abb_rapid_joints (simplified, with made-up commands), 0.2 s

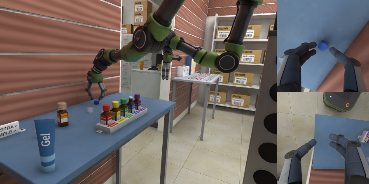R joints -13 3 113 -37 -104 -115, 477 -182 944, -3 6 -100, -42 90 7, 34, tips 0 -26 145, 12 25 147, -12 25 147. L joints -8 34 49 -27 -55 -132, 704 174 828, -4 -3 -100, 87 50 -5, 34, tips 0 26 146, 12 -25 146, -12 -25 146. Torso joints 686. Base. Camera -155 765 1091, 66 -72 -22, -73 -68 4
T_ROB_R: MoveAbsJ [-13.4,3.0,113.3,-36.6,-104.4,-114.7], v10, fine, tool0;
T_ROB_R: g_MoveTo 34.2;
T_ROB_R: Set_thumb [0.0,-26.2,145.1];
T_ROB_R: Set_index [11.5,24.9,146.8];
T_ROB_R: Set_middle [-11.5,25.3,146.6];
T_ROB_L: MoveAbsJ [-7.6,33.9,48.7,-26.6,-54.6,-132.3], v10, fine, tool0;
T_ROB_L: g_MoveTo 34.0;
T_ROB_L: Set_thumb [0.0,26.2,145.7];
T_ROB_L: Set_index [11.5,-24.9,146.2];
T_ROB_L: Set_middle [-11.5,-24.9,146.4];
Set_torso [685.7];
Set_base [0.0,0.0,0.0];

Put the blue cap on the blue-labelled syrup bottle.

T_ROB_R: g_MoveTo 34.3;
T_ROB_R: Set_thumb [0.0,-25.8,145.1];
T_ROB_R: Set_index [11.5,25.6,146.3];
T_ROB_R: Set_middle [-11.5,25.1,146.7];
T_ROB_L: MoveAbsJ [-7.5,34.8,44.1,-27.9,-51.3,-130.2], v100, fine, tool0;
T_ROB_L: g_MoveTo 29.4;
T_ROB_L: Set_thumb [0.0,21.2,145.7];
T_ROB_L: Set_index [11.5,-21.9,146.2];
T_ROB_L: Set_middle [-11.5,-20.9,146.4];
Set_base [-0.1,0.0,0.0];
